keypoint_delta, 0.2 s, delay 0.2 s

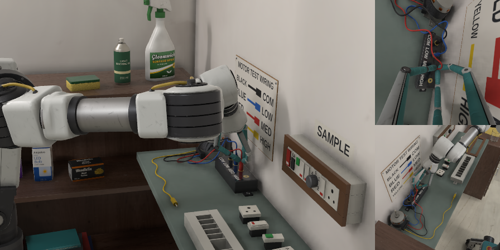R 160 599 1442, 27 85 46, 96 -26 -7, 4, tips 0 -9 199, 8 4 199, -6 5 199. Camera 673, 1 33 94, 100 -2 0

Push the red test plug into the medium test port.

R500499500480505501519495498t500490501i508505500m491505501
